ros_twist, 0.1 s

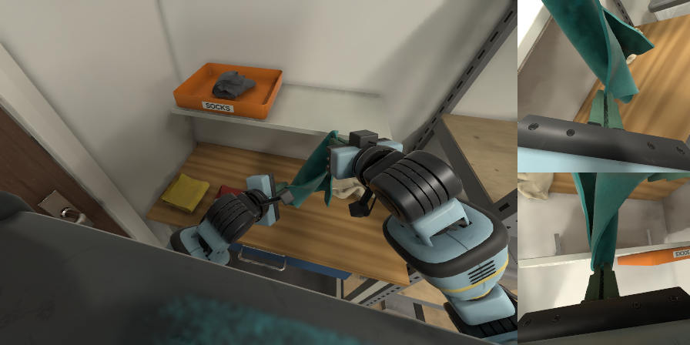R 471 -53 1156, 85 34 -40, -40 92 -7, 3. L 438 48 1011, 83 -36 -43, -55 -31 -78, 3. Base. Head 15 47. Camera 85 20 1443, 66 18 -73, 26 -97 0

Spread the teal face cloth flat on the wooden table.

right_twist: {linear: {x: 0.001, y: -0.029, z: -0.015}, angular: {x: 0.42, y: 0.25, z: -0.03}}
right_gripper: {position: 0.004}
left_twist: {linear: {x: -0.002, y: 0.021, z: 0.024}, angular: {x: 0.46, y: -0.14, z: -0.02}}
left_gripper: {position: 0.003}
cmd_vel: {linear: {x: 0.000, y: 0.000}, angular: {z: 0.00}}
head: {pan: 0.00, tilt: 0.00}
